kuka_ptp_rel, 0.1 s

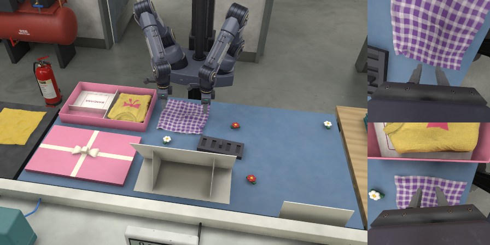R joints -13 39 1 99 -26 50 -65, 470 -118 77, 0 0 -100, -99 -13 0, 35. L joints -23 40 -10 99 -17 48 -55, 469 102 77, 0 0 -100, -99 -13 0, 35. Torso joints 487. Base. Camera 1776 214 1213, -72 -12 -69, -17 98 0

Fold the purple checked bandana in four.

R: PTP_REL {A1 -0.28, A2 0.09, A3 -0.39, A4 -0.06, A5 0.55, A6 0.30, A7 1.74}
L: PTP_REL {A1 -0.37, A2 0.08, A3 -0.54, A4 0.25, A5 0.35, A6 -0.29, A7 -1.86}
